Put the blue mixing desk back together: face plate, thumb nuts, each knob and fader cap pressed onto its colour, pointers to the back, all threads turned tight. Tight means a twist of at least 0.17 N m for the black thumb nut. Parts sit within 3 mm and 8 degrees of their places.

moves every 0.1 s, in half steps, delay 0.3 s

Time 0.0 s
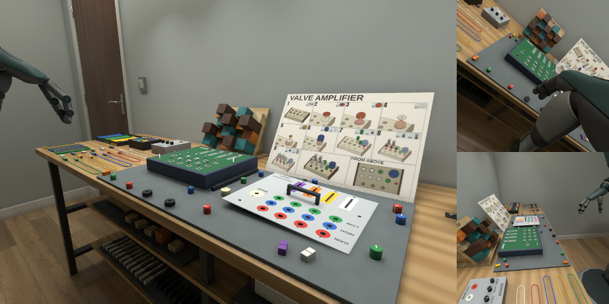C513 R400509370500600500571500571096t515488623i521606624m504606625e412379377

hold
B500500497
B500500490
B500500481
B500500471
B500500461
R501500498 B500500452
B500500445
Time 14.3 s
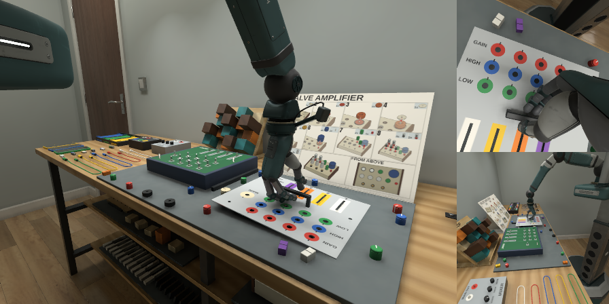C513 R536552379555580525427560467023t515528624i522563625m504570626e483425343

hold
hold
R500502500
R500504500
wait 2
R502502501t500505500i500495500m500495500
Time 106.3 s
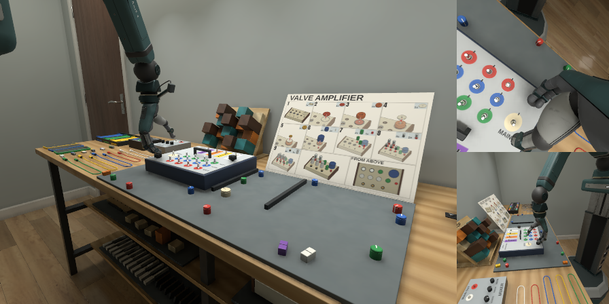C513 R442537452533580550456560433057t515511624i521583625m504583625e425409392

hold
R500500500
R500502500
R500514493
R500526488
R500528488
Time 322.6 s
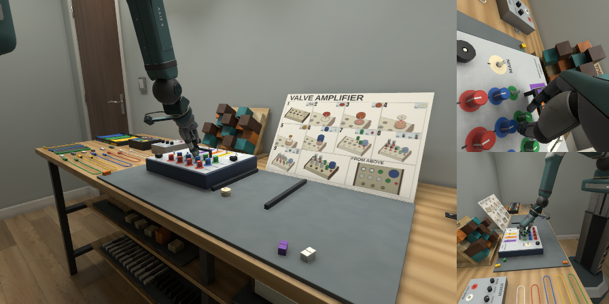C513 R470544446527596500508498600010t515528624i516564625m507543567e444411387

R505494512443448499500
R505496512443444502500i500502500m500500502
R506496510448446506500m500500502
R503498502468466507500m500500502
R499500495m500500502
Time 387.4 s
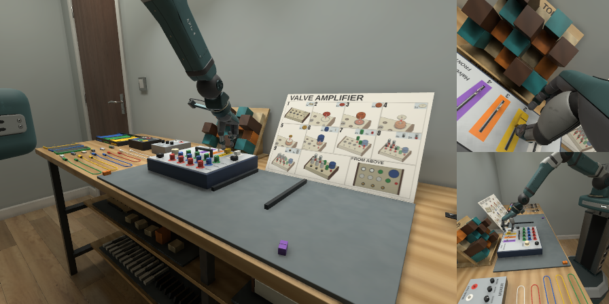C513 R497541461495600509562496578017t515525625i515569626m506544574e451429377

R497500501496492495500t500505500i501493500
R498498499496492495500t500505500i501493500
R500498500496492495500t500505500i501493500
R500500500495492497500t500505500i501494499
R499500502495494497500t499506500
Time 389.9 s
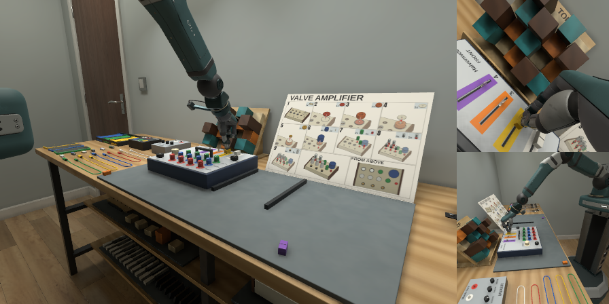C513 R497542461501600502552498585000t514539625i517550625m506544567e451431379

Rt501507498m500499500
Rt501510497i501493497m500500497
Ri501494497
Rt501508497i501495498m500500497
Ri501496498m500500497
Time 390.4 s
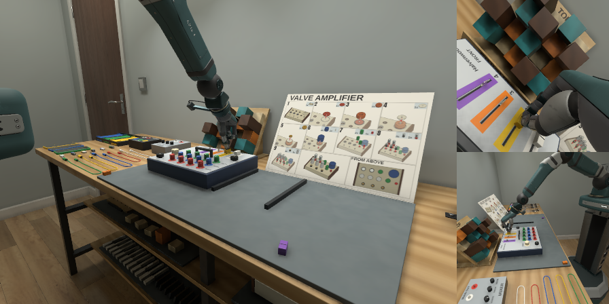C513 R497542461501600502552498585000t514540624i518550625m506543572e451431379

R501516498t501504498i500500499m500500499
R501496498t500494500i498511502m500500502
R489480496500498500500t500483500i499521502m500500506
R467468492t500481500i498528502m500500506
R436472486503496502500t500486500i498518499
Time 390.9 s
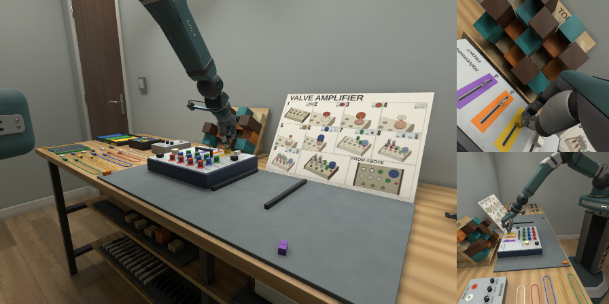C513 R497542461500600501552499585000t514538624i519550625m506544568e451430378

R411486482502494504500i498508498
R397498479502492504500t501499500i499500499
R390504477502490504500i500499500
R388508478502490504500t501501501i500499500
R388510478501488505500i499498500
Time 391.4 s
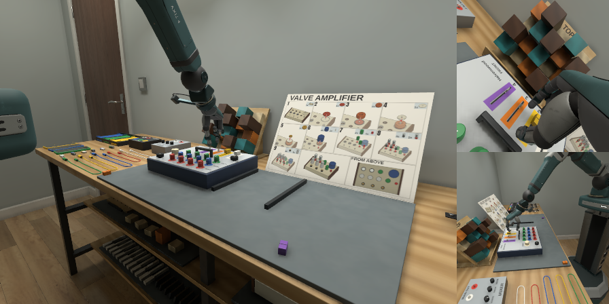C513 R478537457499600504548498588022t514521624i516573626m506544574e442420375

R388510478501488505500t500501500
R387508480501488505500t500501500
R385508479501486505500t500501500
R385508479501486505500t500501500
R387508480501484505500
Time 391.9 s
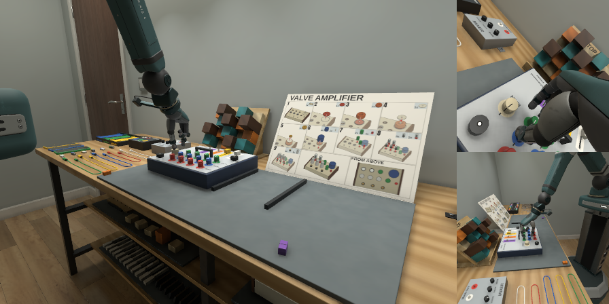C513 R452539451495600505539497592020t515522624i515571626m506544574e433414375

R387508480501484505500
R385510479501484505500
R386510477501484505500
R389514479501484505500
R396520480501484505500
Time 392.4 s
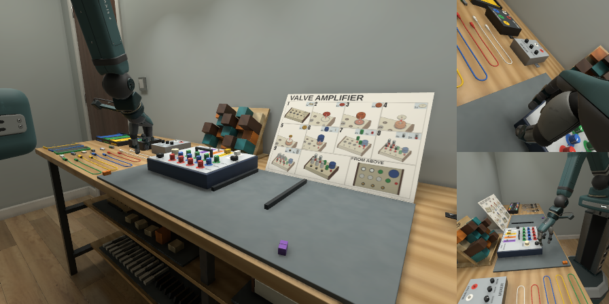C513 R419541445489599506525497597019t515523624i515571626m506544574e417411375

R420528486501488505500
R451530492501492503500
R477524496
hold
hold
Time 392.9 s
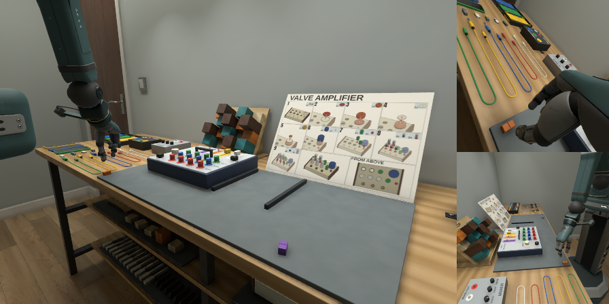C513 R398546441485599506513496599019t515523624i515571626m506544574e408413377

hold
R500500500501502503500
R501506498505514512500
R504514498509528524500
R505522496514542539500
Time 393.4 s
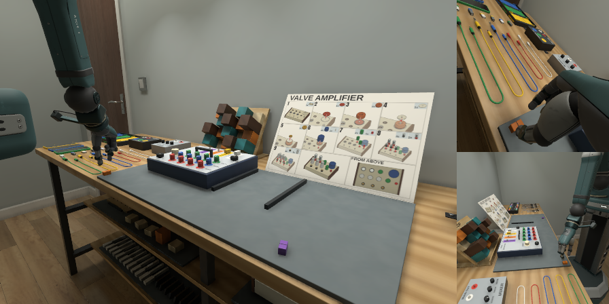C513 R396548440484599506512496599019t515523624i515571626m506544574e406415379

R506528494517550550500
R506526494516544544500
R505524496513530533500
R504526498508516518500
R503528499
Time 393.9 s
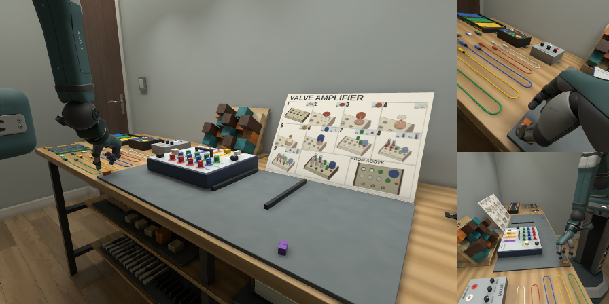C513 R396553440460588526546495589019t515523624i515571626m506544574e407421384

R502518501
R500506500500500500500
hold
hold
Rt500504500i500493499
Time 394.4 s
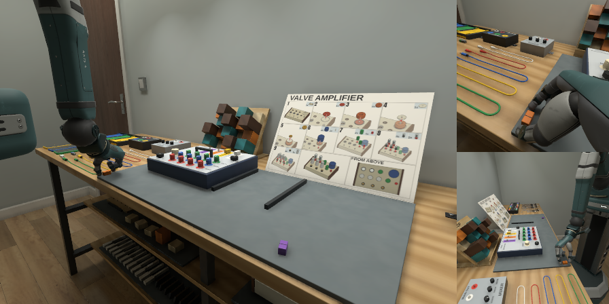C513 R396558440453582534555497583019t515523624i515571626m506544574e407430389

hold
Rt500504500i500494500
Rt500504500i500496500
Rt500504500i500496500
Rt500499500i500498500
Rt500503499i501495498m500500499
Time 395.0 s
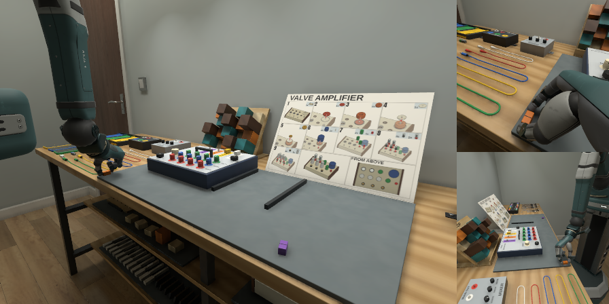C513 R396558440453582534555497583012t515527624i515565626m506544574e407430389

Rm500500497
R500500500498500499500t501505499i501495499
R499500502493492491500m500500497
R498500503491484481500m500500497
R497498505485472470500t500505499
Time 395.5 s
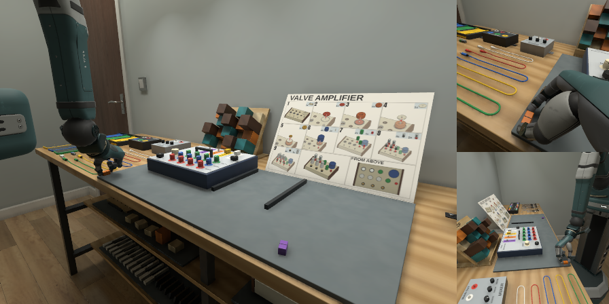C513 R396558440453582534555497583011t515527624i516563625m506544572e407430389

R494498506483462462500
R495500504487456460500
R494500503490456462500
R495500501492464470500
R496500502496474479500
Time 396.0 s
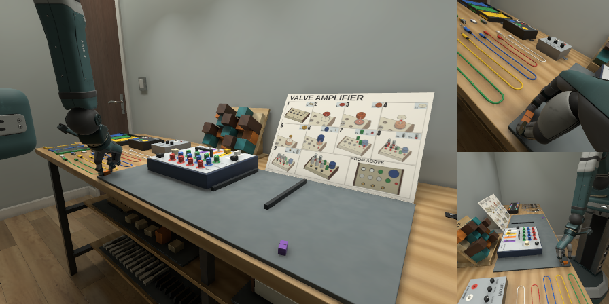C513 R396558441470594515533496594011t517527624i516563626m506544569e407425386

R497502501498486487500
hold
R500502500500500500500
hold
Rt499503499i500496499
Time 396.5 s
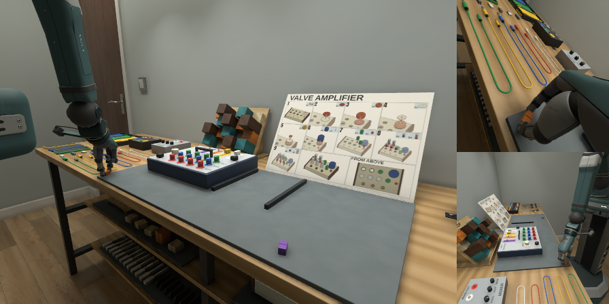C513 R395558441488599505508496600011t516528624i516563626m506544569e405423385

Rt500501500i500499500
Rt500499500i500501500
Rt500497500i500503500
Rt500495500i500505500
Ri500504500
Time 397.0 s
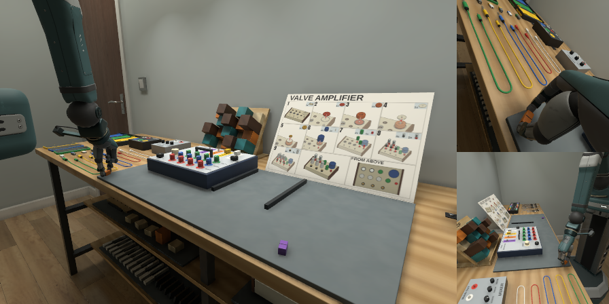C513 R395558441488599505508496600011t516527624i515563626m506544569e405423385

hold
hold
Rt500496501
R500500500501502503500
R501500498500504504500
R501502498501504503500t501496500
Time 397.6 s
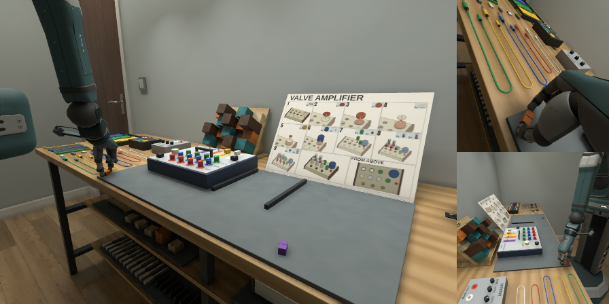C513 R395558441488599505508496600016t516524624i516568626m506544569e405423385

hold
hold
hold
hold
R503502499
hold
